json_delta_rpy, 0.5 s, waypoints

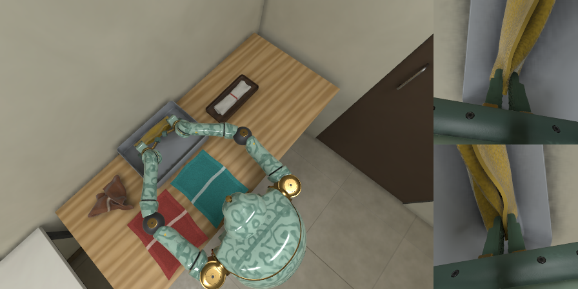R 855 -101 60, 73 3 -69, 69 -3 73, 8. L 852 102 64, 73 -1 -69, -69 -4 -73, 10. Base. Camera 275 69 1180, 25 -22 -94, -71 -70 -2

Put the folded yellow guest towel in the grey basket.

{"right": {"position": {"x": -28.9, "y": -0.8, "z": -25.4}, "rotation": {"roll": -0.4, "pitch": 8.4, "yaw": 0.0}, "grip": 0.06}, "left": {"position": {"x": -29.3, "y": -0.2, "z": -26.7}, "rotation": {"roll": -0.2, "pitch": 8.7, "yaw": -0.1}, "grip": 0.05}, "base": {"forward": 0.0, "left": 0.2, "turn_left": 0.0}}
